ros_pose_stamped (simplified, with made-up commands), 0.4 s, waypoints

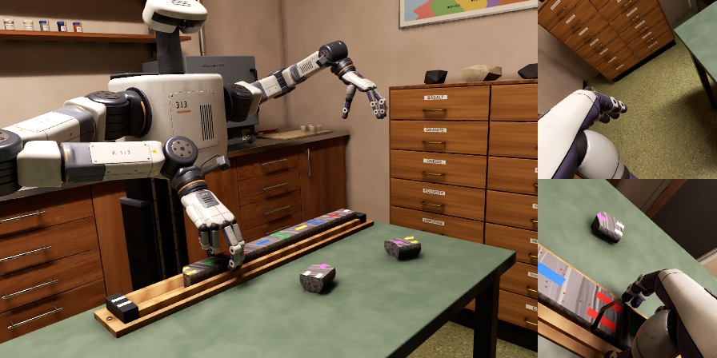R 435 -232 44, 0 1 -100, 99 -15 0, 64, tips 15 7 124, 24 86 126, 6 86 125, -10 40 62, -22 39 55. L 400 440 267, 0 0 -100, -100 0 0, 96, tips 15 12 123, 21 -106 124, 4 -106 125, -13 -107 122, -28 -104 102. Base. Camera 1024 -783 366, -62 75 -21, 78 63 -6
right_pose: {position: {x: 0.4345, y: -0.2320, z: 0.0438}, orientation: {x: -0.758, y: -0.653, z: -0.003, w: 0.002}}
right_gripper: {position: 0.0636}
right_thumb: {thumb_x: 0.0153, thumb_y: 0.0073, thumb_z: 0.1244}
right_index: {index_x: 0.0235, index_y: 0.0859, index_z: 0.1256}
right_middle: {middle_x: 0.0065, middle_y: 0.0860, middle_z: 0.1249}
right_ring: {ring_x: -0.0097, ring_y: 0.0401, ring_z: 0.0624}
right_little: {little_x: -0.0218, little_y: 0.0391, little_z: 0.0555}
left_pose: {position: {x: 0.4001, y: 0.4401, z: 0.2665}, orientation: {x: 0.707, y: -0.707, z: 0.000, w: 0.000}}
left_gripper: {position: 0.0960}
left_thumb: {thumb_x: 0.0151, thumb_y: 0.0120, thumb_z: 0.1231}
left_index: {index_x: 0.0211, index_y: -0.1057, index_z: 0.1242}
left_middle: {middle_x: 0.0040, middle_y: -0.1062, middle_z: 0.1253}
left_ring: {ring_x: -0.0125, ring_y: -0.1069, ring_z: 0.1215}
left_little: {little_x: -0.0281, little_y: -0.1044, little_z: 0.1022}
base: {forward: 0.0000, left: 0.0000, turn_left: 0.000}

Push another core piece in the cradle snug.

right_pose: {position: {x: 0.4366, y: -0.2269, z: 0.0835}, orientation: {x: -0.758, y: -0.653, z: -0.003, w: 0.001}}
right_gripper: {position: 0.0617}
right_thumb: {thumb_x: 0.0153, thumb_y: 0.0088, thumb_z: 0.1245}
right_index: {index_x: 0.0235, index_y: 0.0854, index_z: 0.1256}
right_middle: {middle_x: 0.0064, middle_y: 0.0857, middle_z: 0.1249}
right_ring: {ring_x: -0.0097, ring_y: 0.0402, ring_z: 0.0657}
right_little: {little_x: -0.0212, little_y: 0.0390, little_z: 0.0578}
left_pose: {position: {x: 0.3999, y: 0.4398, z: 0.2664}, orientation: {x: 0.707, y: -0.707, z: 0.000, w: 0.000}}
